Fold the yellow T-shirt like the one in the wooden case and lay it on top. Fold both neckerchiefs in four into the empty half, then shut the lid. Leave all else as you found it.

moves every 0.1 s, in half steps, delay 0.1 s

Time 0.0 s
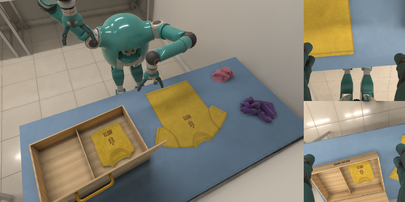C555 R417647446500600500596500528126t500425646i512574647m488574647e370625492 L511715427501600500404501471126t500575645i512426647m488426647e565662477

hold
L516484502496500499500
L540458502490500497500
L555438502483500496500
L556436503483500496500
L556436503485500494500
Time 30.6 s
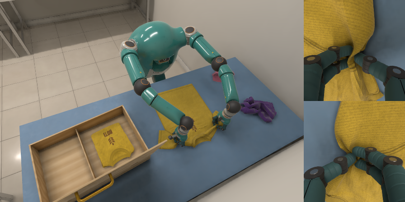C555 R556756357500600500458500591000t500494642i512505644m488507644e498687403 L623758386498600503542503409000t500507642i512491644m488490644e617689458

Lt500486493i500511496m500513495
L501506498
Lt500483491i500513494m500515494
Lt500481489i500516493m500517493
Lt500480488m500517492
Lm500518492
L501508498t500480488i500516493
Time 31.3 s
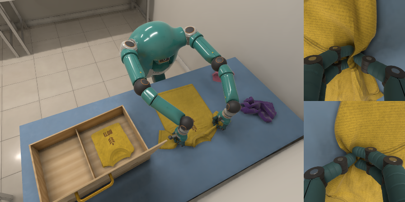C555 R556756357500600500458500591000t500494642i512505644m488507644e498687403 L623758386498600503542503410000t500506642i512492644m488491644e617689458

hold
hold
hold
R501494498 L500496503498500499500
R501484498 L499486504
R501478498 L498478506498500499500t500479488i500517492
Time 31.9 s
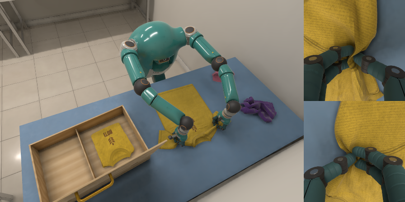C555 R556755357500600500458500591000t500494642i512505644m488507644e498686403 L623758386499600502542502410000t500506642i512492644m488492644e619687459

R500476500 L497474508498500499500
R503476500m500482491 L498472506497500498500
R503474500498500499500 L498470506
R500464503494500498500 L498460506494500498500m500518491
R497450505491500496500 L497448508491500496500
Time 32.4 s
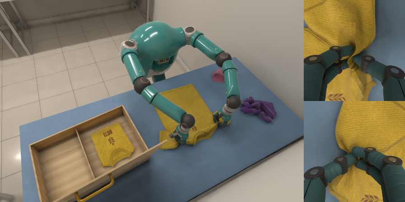C555 R556748357501600499458501591000t500494643i512504644m488507644e497682403 L623750388500600500543500410000t500506642i512492644m488492644e625681463

R495442507489500495500i500484492 L497442508489500495500e527452531
R495444507489500495500 L497444508486500495500e525450527
R497444505489500495500m500481491e467458501 L498444506489500495500
R497444505489500495500t500520488e470456503 L500444507489500495500
R497442505487500493500m500480490 L498440506489500495500
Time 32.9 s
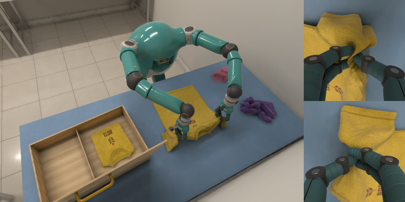C555 R555733358505599488458513590000t500497641i512498641m488507645e487670403 L622735389505599489542487410000t500506642i512492644m488492644e631668470

R495450507489500495500 L497448508489500495500
R498468503i500489494 L498468503
R500488500m500479489
hold
R500502500500500500500 L500502500
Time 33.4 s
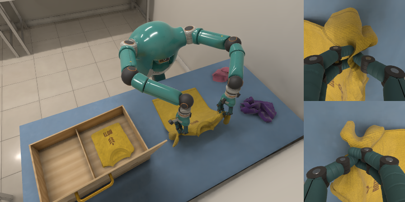C555 R555724359508598482458520589000t500498642i512498642m488508645e484666403 L622726390508598482542480411000t500506642i512492644m488492644e632664473

hold
R500500500
hold
hold
hold
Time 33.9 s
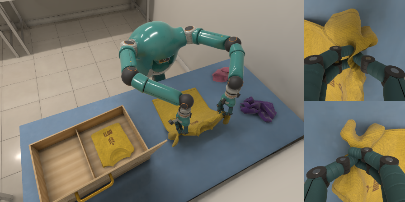C555 R555724359508598482458520589000t500498642i512498642m488508645e484666403 L622726390508598482542481411000t500506642i512492644m488492644e632664473

hold
hold
hold
hold
hold
hold
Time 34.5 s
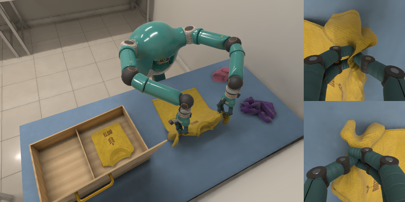C555 R555724359508598482458520589000t500498642i512498642m488508645e484666403 L622726390508598482542481411000t500506642i512492644m488492644e632664473

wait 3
R502476497494500498500 L502476497492500497500
R502452494487500493500 L503452495487500493500
R503440495486500492500 L503440495486500492500
R503442492486500492500 L502442494486500492500
R506442492486500492500 L503442492485500494500
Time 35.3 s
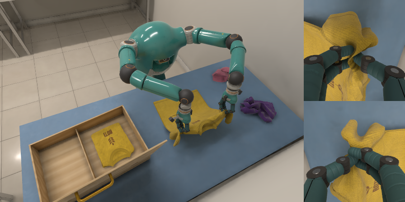C555 R556714358512596474459529587000t500498642i512498642m488508645e481661405 L623716389512596474541471413000t500506642i512492644m488492644e633658477

R504444491486500495500 L503444492486500495500
R503442492486500495500 L503442492487500493500
R505444493486500492500 L503444492487500493500
R505444493486500492500 L502444494486500492500
R503444492486500495500 L505444493486500492500t500479487
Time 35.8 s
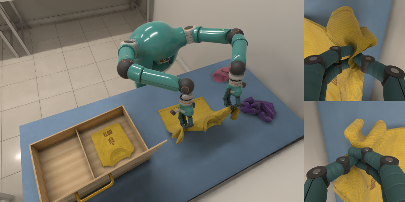C555 R557699355518590462462543582000t500498642i512498642m488508645e478654407 L624701386518591462539458418000t500506642i512492644m488492644e633652481

R503442492486500495500 L505442493485500494500
R503448492487500493500 L505446493486500495500
R502468497491500496500 L501466496492500497500
R500490500
hold
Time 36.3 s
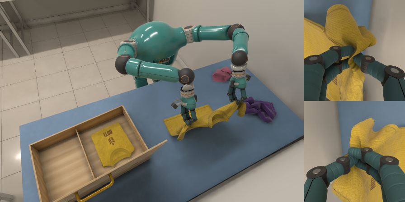C555 R558687354522585452464552577000t500498642i512498642m488508645e477651409 L624688385522585453537448423000t500506642i512492644m488492644e633649483

hold
R500500500
hold
hold
R503486495497500498500 L502486497497500498500
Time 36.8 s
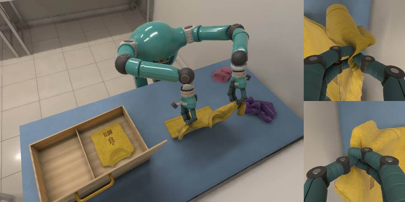C555 R558687354522585452464552577000t500498642i512498642m488508645e477651409 L624688384522585453537448423000t500506642i512492644m488492644e633649483

R507468487491500496500 L505468489491500496500
R506456485489500495500 L506456485487500493500
R506454485489500495500 L508456486487500493500
R509454484487500493500e505482511 L509456484489500495500
R509454484487500493500 L509454484489500495500e489484502
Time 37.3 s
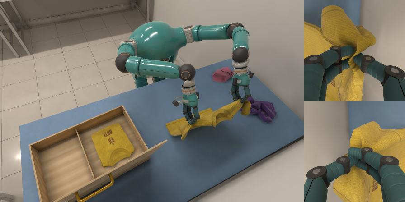C555 R559677350525580446466560573000t500498641i512498642m488508645e478648411 L626679381525580445534440428000t500506642i512492644m488492644e631647483

R507454483486500495500i500488494 L507454483487500493500
R507454483486500495500 L506454485487500493500
R507458483487500493500 L508456486487500493500
R507456483487500493500 L509454484486500495500
R509454484487500493500t500520487i500488493m500478489 L509456484486500495500
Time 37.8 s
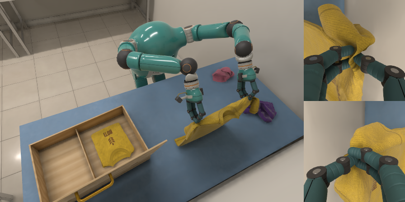C555 R561665345529572437470570565000t500498641i512498642m488508645e480645412 L628666376530572437530430435000t500506642i512492644m488492644e629643483

R509454484489500495500 L506456485487500493500
R506460485491500496500 L508460486489500495500
R505468486492500497500 L508466486
R507472487494500498500 L507472487497500498500
R507470487494500498500 L504472488495500497500
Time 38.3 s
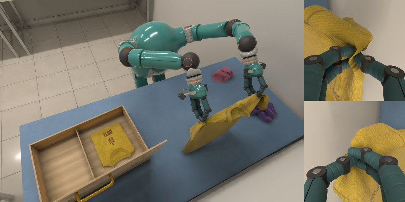C555 R563654341532565431473576559000t500498642i512498642m488507646e483643414 L630656372532565431528424441000t500506642i512492644m488492644e626642481

R507470487 L507472487
R507470487497500498500 L507472487496500499500
R507472487495500497500 L507472487494500498500
R505472489494500498500 L507472487495500497500
R503480492 L503480492
